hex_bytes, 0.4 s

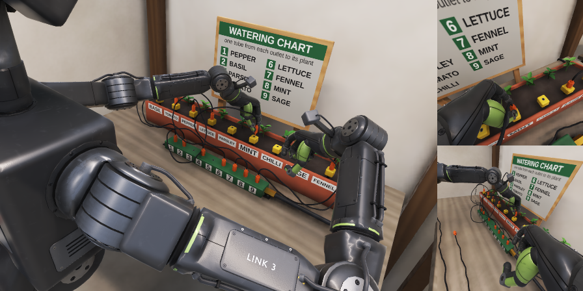R 197 435 589, -45 89 6, 2 -6 100, 26, tips 16 18 107, 16 75 108, 6 44 74, -10 40 66, -22 39 59. L 166 502 880, 32 91 -27, -63 -1 -78, 0, tips 16 -37 124, 17 -59 125, 7 -45 63, -10 -42 56, -22 -42 51. Base. Camera 664, 4 56 83, 100 -8 0

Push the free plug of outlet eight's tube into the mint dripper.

800800800800800800B9C8008008008008008008008008008008008008008008007F57FD811800800800FFF800800800800800800800800800800800800800800800800800800
